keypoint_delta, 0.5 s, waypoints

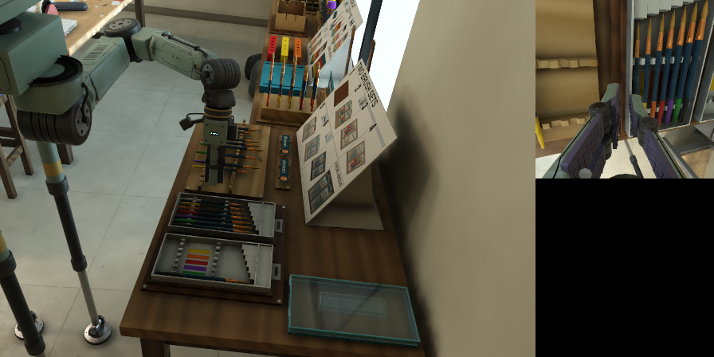R -69 646 830, -1 96 -28, -5 -28 -96, 10. Base. Camera 1517, 6 61 79, 100 -10 0

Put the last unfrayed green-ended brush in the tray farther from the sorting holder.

R509500669505502566504518563 B500500500
